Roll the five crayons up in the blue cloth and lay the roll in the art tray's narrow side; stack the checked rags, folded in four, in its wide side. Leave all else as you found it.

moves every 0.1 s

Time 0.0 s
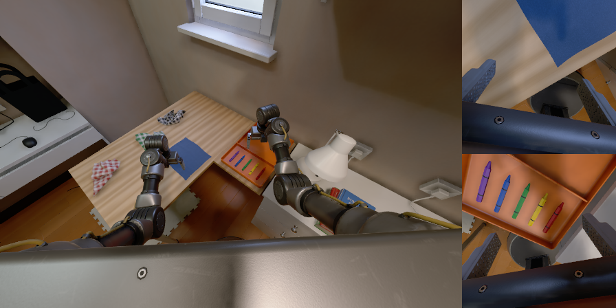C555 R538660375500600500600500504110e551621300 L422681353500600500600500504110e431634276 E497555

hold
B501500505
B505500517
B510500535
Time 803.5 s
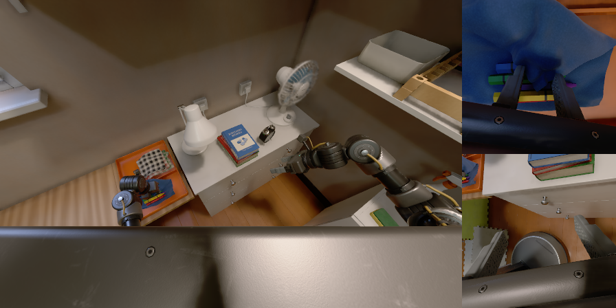C558 R551649331440576524566530569090e632607270 L397705317496599514596500528038e430642241 E500558

hold
L500500500500500500496
hold
L500501500500500500497
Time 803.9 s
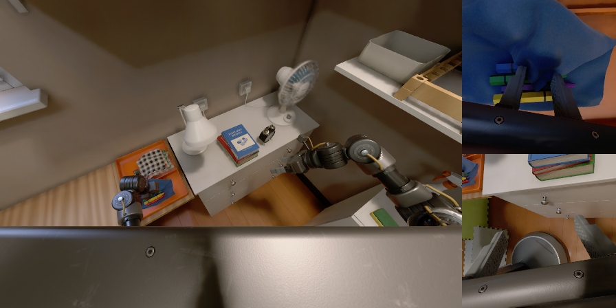C558 R551649331440576524566530569090e632607270 L397705317496599514596500528034e431642241 E500558

hold
hold
L500500500500500499496
hold
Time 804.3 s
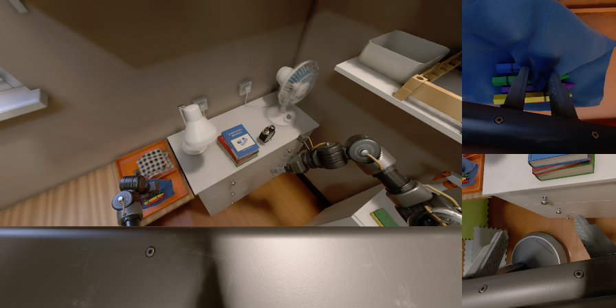C558 R551649331440576524566530569090e632607270 L397705317496599514596500528027e431642241 E500558

hold
hold
L500501500500500500496
hold
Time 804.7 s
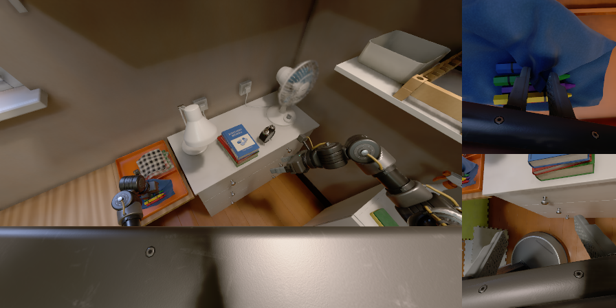C558 R551649331440576524566530569090e632607270 L397705317496599514596500528023e431642241 E500558

L500501500500500500497
hold
L500500500500500500496
hold
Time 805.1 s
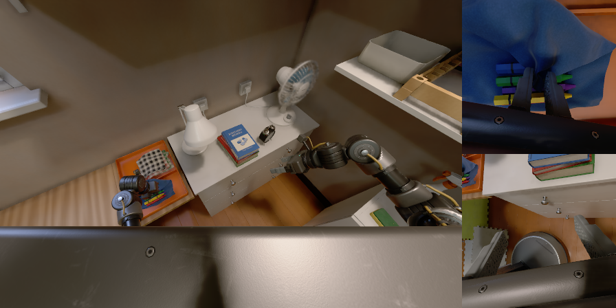C558 R551649331440576524566530569090e632607270 L397705317496599514596500528017e431642241 E500558

hold
hold
L500501500500500500496
hold
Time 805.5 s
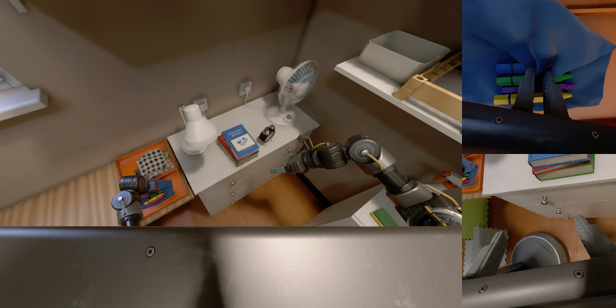C558 R551649331440576524566530569090e632607270 L397705317496599514596500528013e431642241 E500558

L500500500500500500497
hold
hold
L499501500500500500497
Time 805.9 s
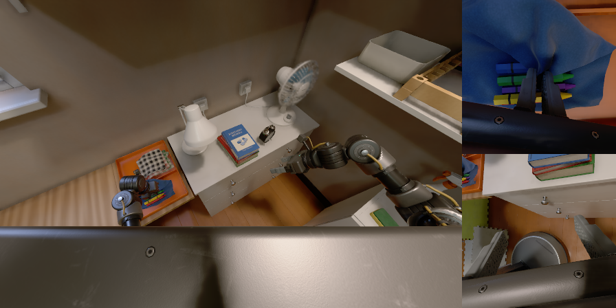C558 R551649331440576524566530569090e632607270 L397705317496599513596500528009e431642241 E500558

hold
L500500500500500500505
L500500500500500500497
hold
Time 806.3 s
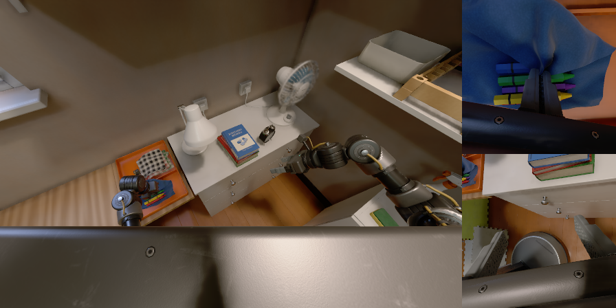C558 R551649331440576524566530569090e632607270 L397705317496599513596500528006e431642241 E500558

hold
L500501500500500500497
hold
hold
hold
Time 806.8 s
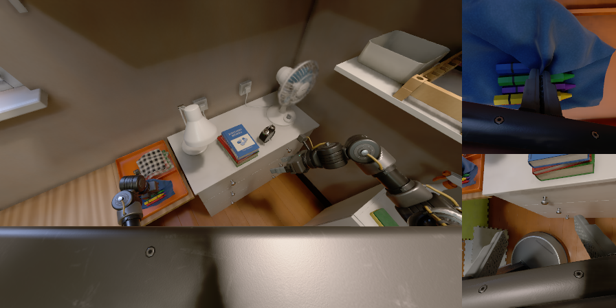C558 R551649331440576524566530569090e632607270 L397705318496599513596500528002e431642241 E500558

L500500500500500500506
hold
hold
hold
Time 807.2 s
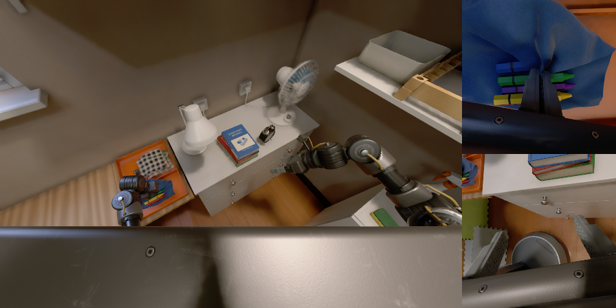C558 R551649331440576524566530569090e632607270 L397705317496599513596500528003e431642241 E500558

L500497500
L500493501
L500488503500501500500
L501484504500502500500
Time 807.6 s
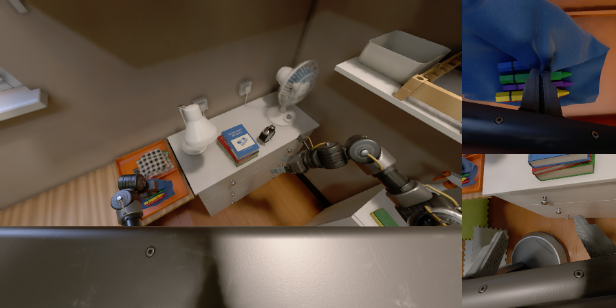C558 R551649331440576524566530569090e632607270 L397702318496599513596500527003e432642242 E500558

L501481505500502501500
L501481506500503501500
L501482508499504501500
L502482511499506501500
